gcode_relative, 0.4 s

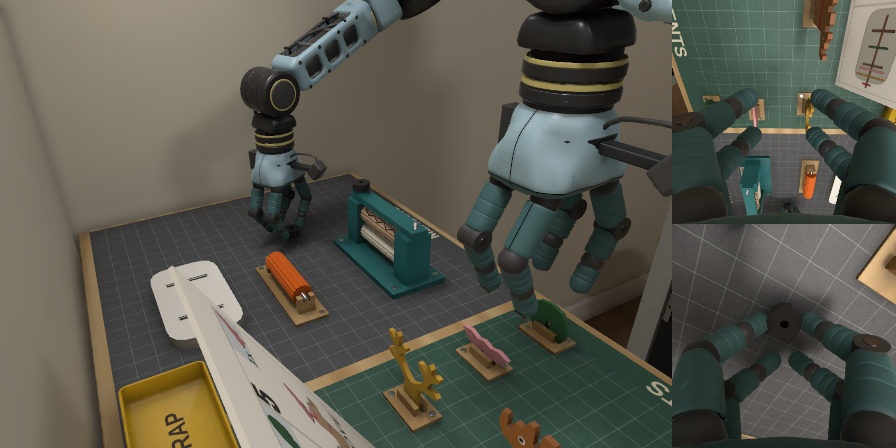R 530 -236 28, -1 0 -100, 66 75 0, 21, tips 19 -18 131, 19 19 131, -19 12 129, -19 -10 129. L 344 213 195, 0 0 -100, 94 33 0, 40, tips 19 28 131, 19 -28 131, -19 -28 131, -19 28 131. Base. Camera 534 510 411, -11 -88 -46, -99 14 -3

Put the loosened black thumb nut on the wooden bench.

T1 G91 G1 X-0.1 Y-0.1 Z-4.7 A0.0 B0.0 C0.0 S23.4
T1 M100 (thumb) 0.0 -9.4 2.0
T1 M100 (index) -1.0 13.5 3.5
T1 M100 (middle) 0.0 5.6 1.3
T1 M100 (ring) 0.0 -5.6 1.3
